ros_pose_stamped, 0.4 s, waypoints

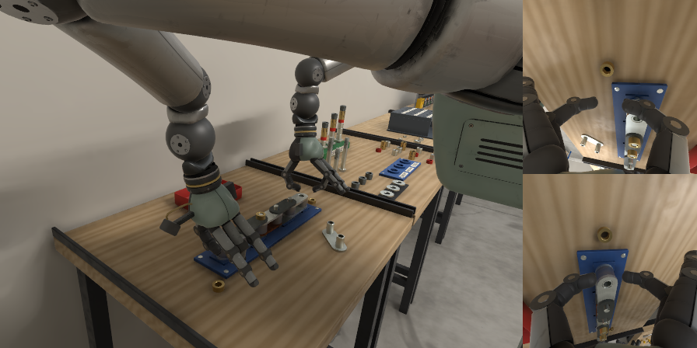R 447 -171 49, -23 16 -96, -96 -16 21, 33, tips 0 -27 129, 23 100 131, 0 24 131, -23 101 130. L 406 192 46, -19 -17 -97, 97 -16 -17, 32, tips 0 26 129, 23 -101 130, 0 -24 131, -23 -101 130. Base. Camera 54 580 415, 55 -75 -36, -79 -61 6
right_pose: {position: {x: 0.4467, y: -0.1711, z: 0.0492}, orientation: {x: 0.749, y: -0.647, z: -0.140, w: 0.018}}
right_gripper: {position: 0.0332}
right_thumb: {thumb_x: 0.0000, thumb_y: -0.0269, thumb_z: 0.1287}
right_index: {index_x: 0.0230, index_y: 0.1005, index_z: 0.1310}
right_middle: {middle_x: 0.0000, middle_y: 0.0240, middle_z: 0.1305}
right_ring: {ring_x: -0.0230, ring_y: 0.1013, ring_z: 0.1301}
left_pose: {position: {x: 0.4056, y: 0.1918, z: 0.0459}, orientation: {x: 0.749, y: 0.650, z: -0.129, w: 0.001}}
left_gripper: {position: 0.0315}
left_thumb: {thumb_x: 0.0000, thumb_y: 0.0255, thumb_z: 0.1285}
left_index: {index_x: 0.0230, index_y: -0.1013, index_z: 0.1303}
left_middle: {middle_x: 0.0000, middle_y: -0.0237, middle_z: 0.1310}
left_ring: {ring_x: -0.0230, ring_y: -0.1013, ring_z: 0.1303}
base: {forward: 0.0000, left: 0.0000, turn_left: 0.000}

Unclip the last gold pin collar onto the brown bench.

right_pose: {position: {x: 0.4473, y: -0.0794, z: 0.0634}, orientation: {x: 0.761, y: -0.638, z: -0.120, w: -0.003}}
right_gripper: {position: 0.0310}
right_thumb: {thumb_x: 0.0000, thumb_y: -0.0248, thumb_z: 0.1288}
right_index: {index_x: 0.0230, index_y: 0.1034, index_z: 0.1281}
right_middle: {middle_x: 0.0000, middle_y: 0.0242, middle_z: 0.1306}
right_ring: {ring_x: -0.0230, ring_y: 0.1024, ring_z: 0.1293}
left_pose: {position: {x: 0.4344, y: 0.1184, z: 0.0679}, orientation: {x: 0.767, y: 0.633, z: -0.104, w: 0.024}}
left_gripper: {position: 0.0316}
left_thumb: {thumb_x: 0.0000, thumb_y: 0.0254, thumb_z: 0.1286}
left_index: {index_x: 0.0230, index_y: -0.1018, index_z: 0.1295}
left_middle: {middle_x: 0.0000, middle_y: -0.0235, middle_z: 0.1311}
left_ring: {ring_x: -0.0230, ring_y: -0.1018, ring_z: 0.1295}
